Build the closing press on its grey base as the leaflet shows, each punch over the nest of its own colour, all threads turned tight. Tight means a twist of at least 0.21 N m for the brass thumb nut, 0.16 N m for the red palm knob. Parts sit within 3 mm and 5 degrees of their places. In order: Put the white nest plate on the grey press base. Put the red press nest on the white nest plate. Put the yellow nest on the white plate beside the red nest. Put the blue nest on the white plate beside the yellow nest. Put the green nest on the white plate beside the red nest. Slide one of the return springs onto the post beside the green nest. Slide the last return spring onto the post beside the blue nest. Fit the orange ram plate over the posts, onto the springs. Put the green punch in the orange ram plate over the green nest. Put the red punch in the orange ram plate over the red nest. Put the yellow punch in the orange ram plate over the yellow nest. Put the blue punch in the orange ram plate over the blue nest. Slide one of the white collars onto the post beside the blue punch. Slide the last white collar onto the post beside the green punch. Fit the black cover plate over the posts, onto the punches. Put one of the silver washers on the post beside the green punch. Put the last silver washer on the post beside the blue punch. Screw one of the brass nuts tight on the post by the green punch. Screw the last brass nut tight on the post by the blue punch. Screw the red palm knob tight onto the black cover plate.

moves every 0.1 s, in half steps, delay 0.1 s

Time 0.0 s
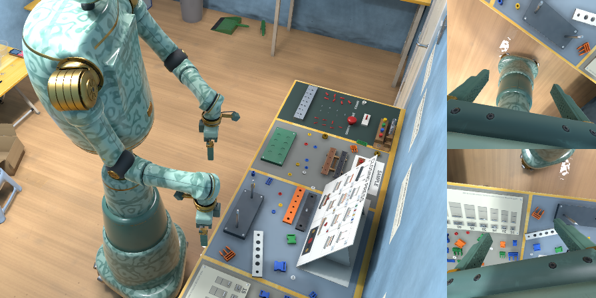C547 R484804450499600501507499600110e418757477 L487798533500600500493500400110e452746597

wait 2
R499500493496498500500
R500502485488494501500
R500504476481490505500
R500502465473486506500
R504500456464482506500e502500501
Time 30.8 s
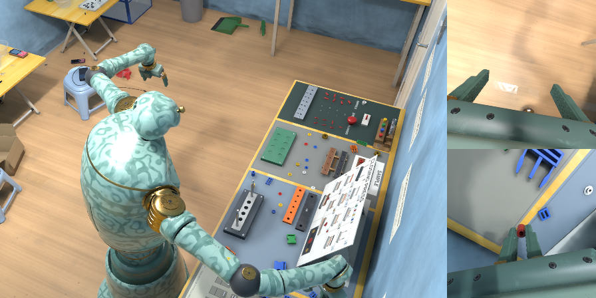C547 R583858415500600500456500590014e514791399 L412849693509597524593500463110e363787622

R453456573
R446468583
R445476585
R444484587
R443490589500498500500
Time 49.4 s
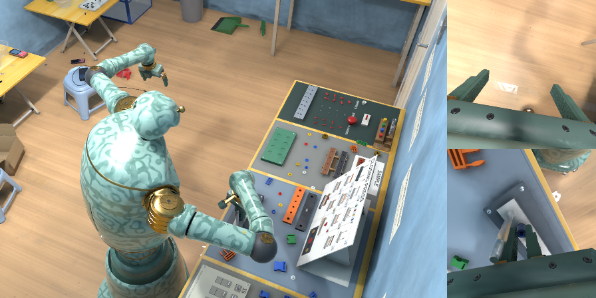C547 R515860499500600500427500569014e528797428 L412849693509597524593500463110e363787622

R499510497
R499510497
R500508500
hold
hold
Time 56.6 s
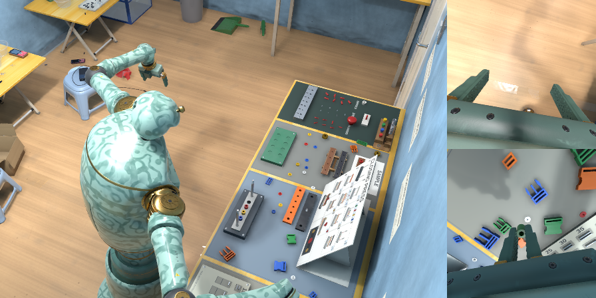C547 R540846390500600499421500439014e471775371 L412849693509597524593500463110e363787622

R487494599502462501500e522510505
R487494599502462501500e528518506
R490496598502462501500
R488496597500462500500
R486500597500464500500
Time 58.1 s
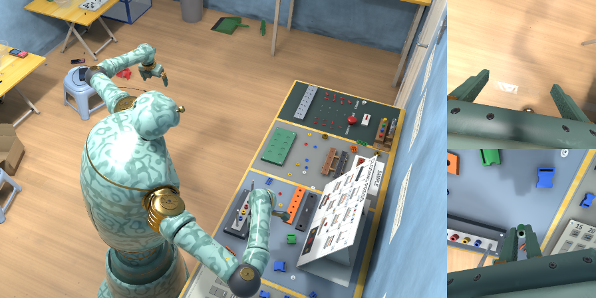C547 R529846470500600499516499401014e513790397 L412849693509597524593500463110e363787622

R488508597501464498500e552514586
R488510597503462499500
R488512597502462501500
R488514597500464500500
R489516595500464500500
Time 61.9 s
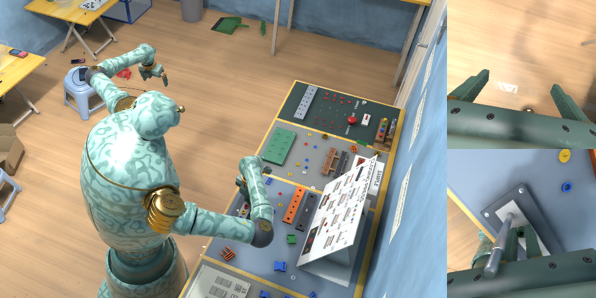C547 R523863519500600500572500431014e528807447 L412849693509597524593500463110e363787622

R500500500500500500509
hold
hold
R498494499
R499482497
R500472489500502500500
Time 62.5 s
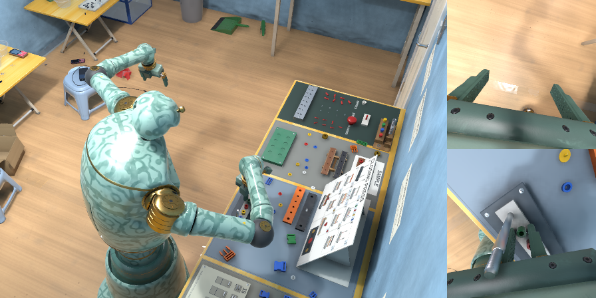C547 R523863520500600500573500431023e528806447 L412849693509597524593500463110e363787622

R500470465500508500500
R501474439500514500500
R503478414500520500500
R503484399499524502500
R505486391499526502500
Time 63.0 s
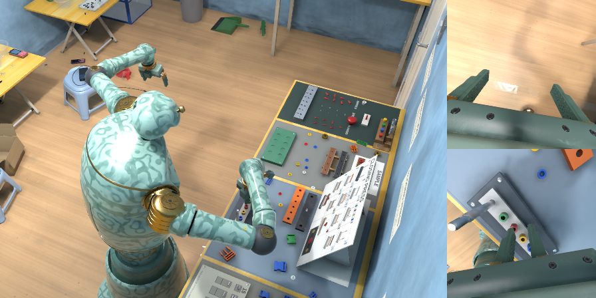C547 R524856507501600501565500424023e529801435 L412849693509597524593500463110e363787622

R504490392499526502500
R503492390498528499500
R503494390498528499500
R503494390499526502500
R505496391499526502500
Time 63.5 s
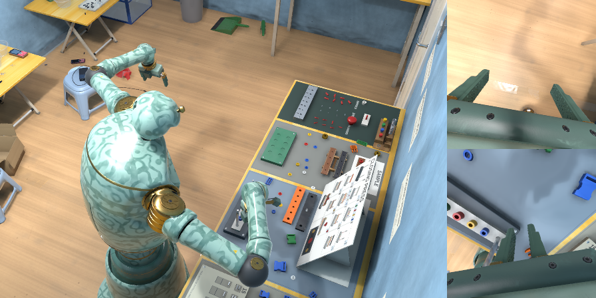C547 R525853478501600500544500410023e518795405 L412849693509597524593500463110e363787622

R505498391497526501500
R505498391498526499500
R503498390500526500500
R503496390500526500507
R504498392499526502500
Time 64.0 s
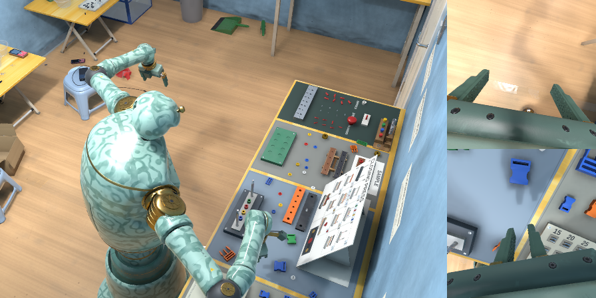C547 R526852448500600500521500402023e497786382 L412849693509597524593500463110e363787622

R504500392497526501500
R504500392498526499500
R504500392500526500500
R504500392500526500500e437478483
R504500392500526500500e446482489
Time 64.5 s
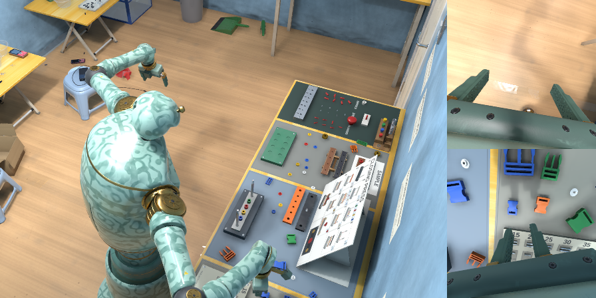C547 R528852418500600500496500400030e476774372 L412849693509597524593500463110e363787622

R502502392500526500500e455482493
R504504392497526501500e465486495
R505502395498526499500e475492498
R504504392500526500500e481496498
R504504392500526500500e487498499
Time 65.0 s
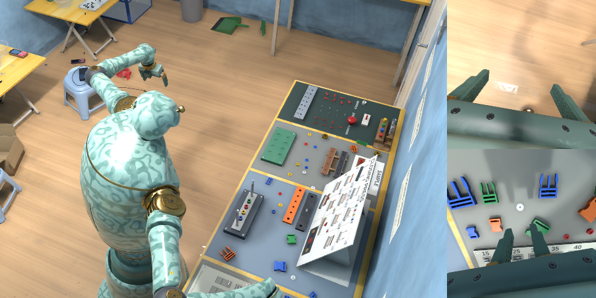C547 R529853388500600500471500404030e464771370 L412849693509597524593500463110e363787622

R503506394498526499500e498502499
R504506392498526499500e504508500
R505508395500526500500
R506512393500526500500
R505512395498524499500
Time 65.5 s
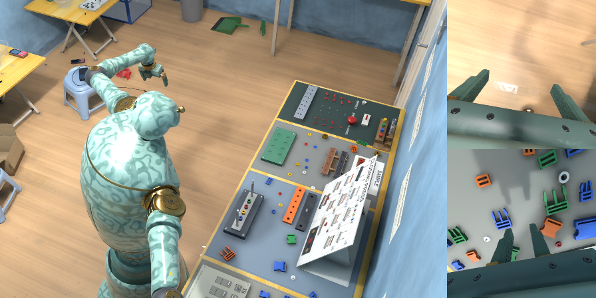C547 R530854358500600501448501415030e464772370 L412849693509597524593500463110e363787622

R503516403498522499500
R503520414498522499500
R504522441497516501500
R504518467497508501500
R502510486
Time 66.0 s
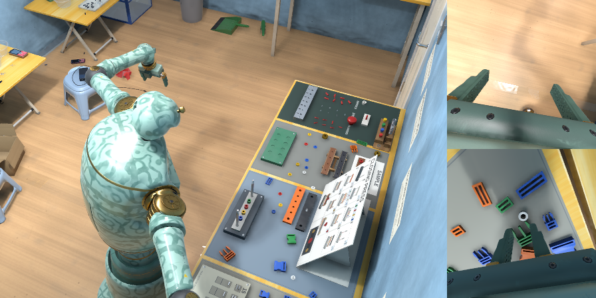C547 R531858335500600500432500426030e475778372 L412849693509597524593500463110e363787622

R502504496
R500500500500500500500
hold
hold
R502514501
R504530500
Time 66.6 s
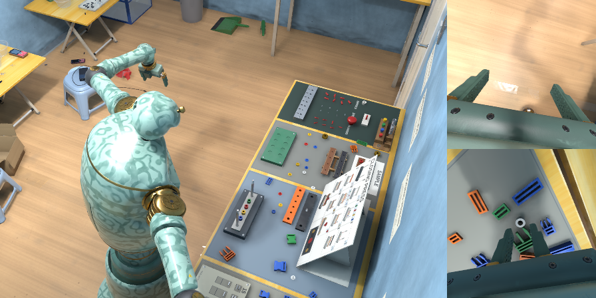C547 R531860332500600500431500428030e477779373 L412849693509597524593500463110e363787622

R504536500
R500532500
R498526499
R500520500
R500512500
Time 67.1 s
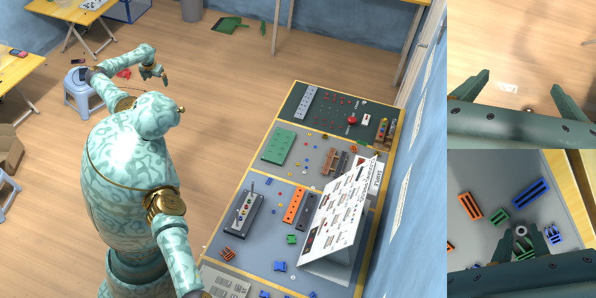C547 R532869332500600500431500428030e482782374 L412849693509597524593500463110e363787622

hold
hold
R500498500500500500470
hold
R500500500
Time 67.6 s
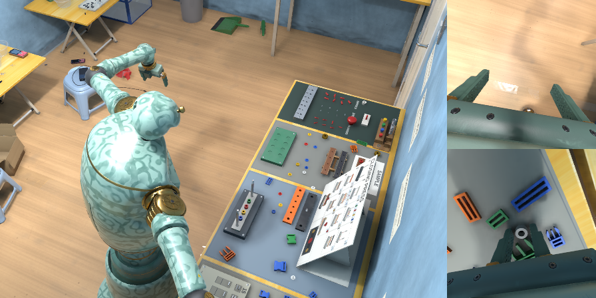C547 R532870332500600499431499428021e483783375 L412849693509597524593500463110e363787622

hold
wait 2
R499478502
R500456509
R502438529501502498500
R507430553503504499500
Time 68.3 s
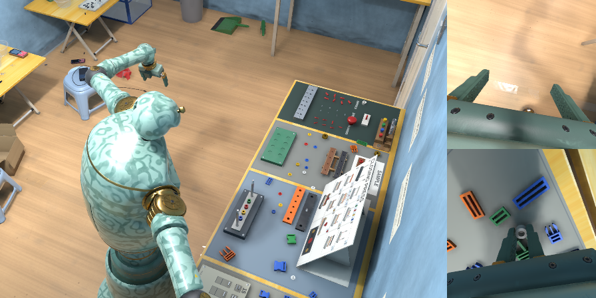C547 R532866333500600499431499428018e480781374 L412849693509597524593500463110e363787622

R511434575500506500500
R513448589500506500500e462478492
R515458596502506501500e471486496
R515464600502506501500
R514472602502506501500
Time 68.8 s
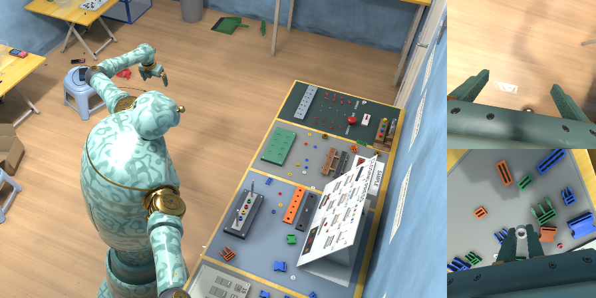C547 R535850353501600499427500431018e468773371 L412849693509597524593500463110e363787622

R513476604502508501500
R515480605502508501500
R515482605502506501500
R515484605502506501500
R514486607502508501500
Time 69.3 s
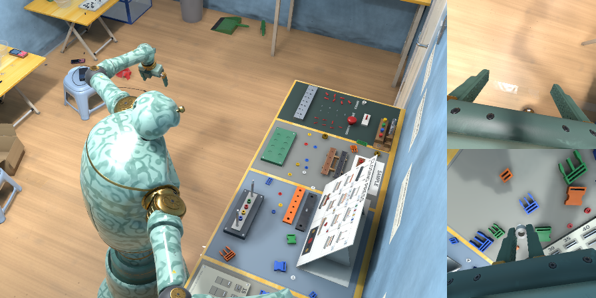C547 R539843382501600499423500436018e469771371 L412849693509597524593500463110e363787622

R515488605502508501500
R515488605502506501500
R515488605502506501500
R515490605502508501500
R515492605502508501500
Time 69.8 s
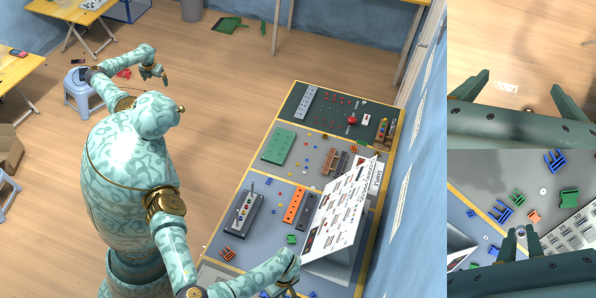C547 R543839411500600500419500441018e481775374 L412849693509597524593500463110e363787622

R515492605500506500500
R517494606500506500500e572538540
R517496606501508498500
R515494605501508498500
R513496604502508501500
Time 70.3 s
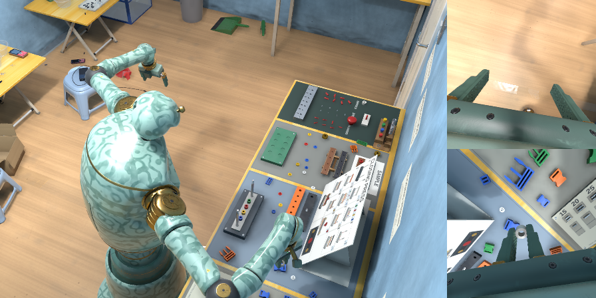C547 R548837440500600500415500447018e501786385 L412849693509597524593500463110e363787622

R515496605502508501500
R515498605500506500500
R515500605501506498500
R516502603501508498500
R516504599503508499500
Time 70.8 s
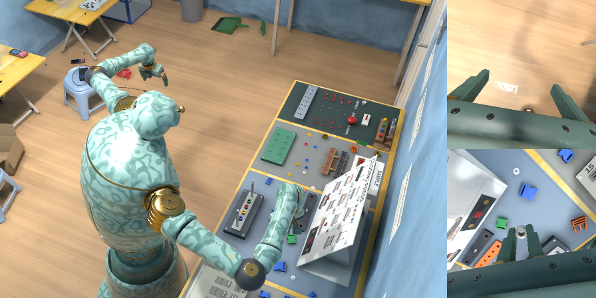C547 R551837466499600499412499452018e519791405 L412849693509597524593500463110e363787622

R511506588503506499500
R509508565
R506508540500502500500
R504504517
hold
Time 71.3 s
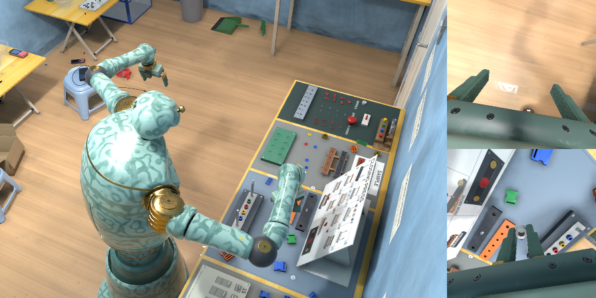C547 R554839490500600500410499457018e527793423 L412849693509597524593500463110e363787622

R498500499
hold
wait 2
R499498497
hold
hold
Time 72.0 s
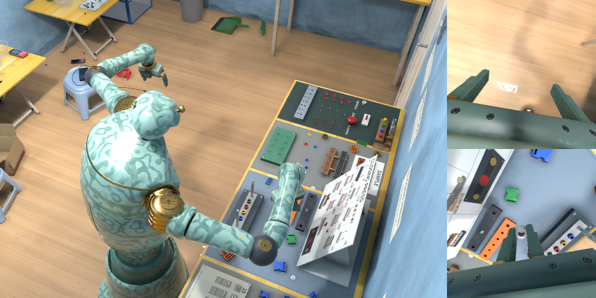C547 R554839490500600500410500457018e527793424 L412849693509597524593500463110e363787622

hold
B500501499
B500503496
B500507491
B500511486
B500516481
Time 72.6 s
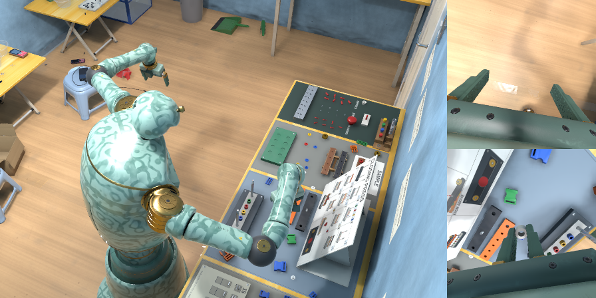C547 R554839489500600500409500458018e526793423 L414848694510597524592500462110e364787624

B500519477
B500522473
B500526468
B500530463
B500533459
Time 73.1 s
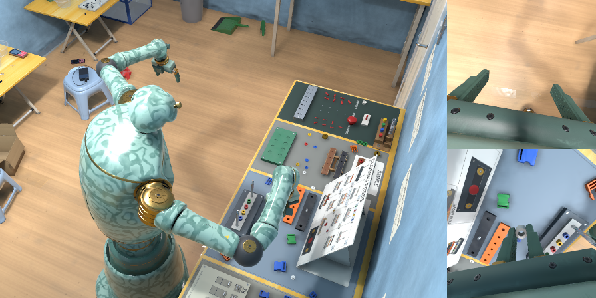C547 R549839486500600500406500467018e515793423 L429848703512597523588500453110e373787638

B501536456
B501538453
B501541449
B501544445
B501546442
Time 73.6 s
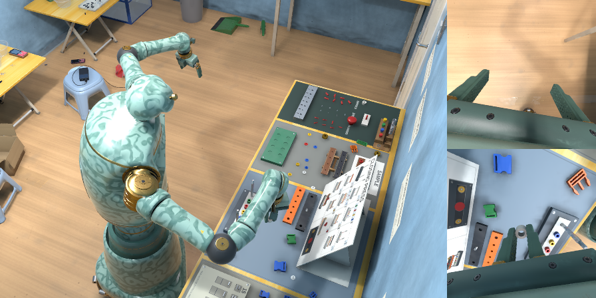C547 R540839482500600500402500482018e494793425 L455849715515597521580500440110e392787662

B502549439
B502551438
B502553435
B502554433
B502556431
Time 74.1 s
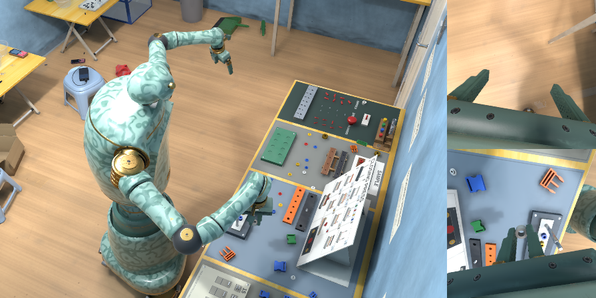C547 R525839478500600500400500507018e468793434 L501849725520597516562500422110e424787688

B502556430
B502557429
B503558428
B503558429
B502558428
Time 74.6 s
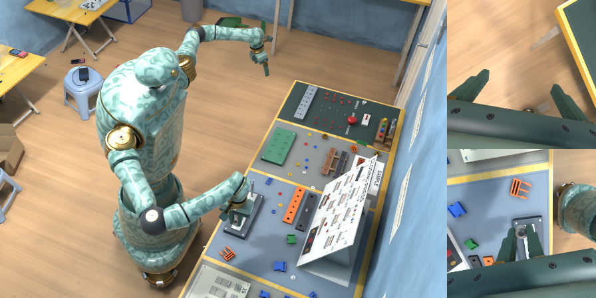C547 R508839478500600500406500534018e442793450 L552849723524597510539500408110e467787707

B502558428
B503557430
B503557430
B502556431
B502554433
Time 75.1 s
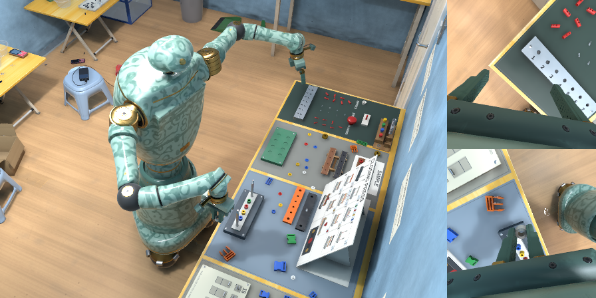C547 R491839483500600500419500558018e420793474 L600849706526597503512500401110e515787715

B502553434
B502551436
B501548440
B501547443
B501545445
